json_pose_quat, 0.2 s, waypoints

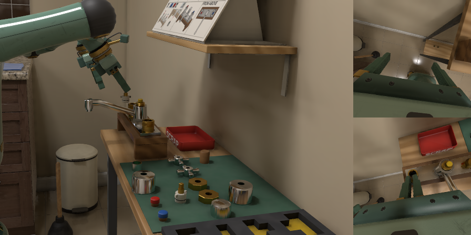R 526 53 149, 57 1 -82, 1 -100 -1, 7. L 473 309 120, 34 0 -94, 0 -100 0, 110. Base. Camera 298 -1183 385, 30 92 -25, 95 -30 4
{"right": {"position": [0.526, 0.053, 0.149], "rotation": [0.005, -0.955, -0.004, -0.298], "gripper": 0.007}, "left": {"position": [0.473, 0.309, 0.120], "rotation": [0.002, 0.985, -0.002, 0.174], "gripper": 0.110}, "base": [0.000, 0.000, 0.000]}

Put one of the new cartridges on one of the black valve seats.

{"right": {"position": [0.545, 0.052, 0.147], "rotation": [0.002, -0.953, -0.005, -0.301], "gripper": 0.000}, "left": {"position": [0.473, 0.308, 0.120]}}
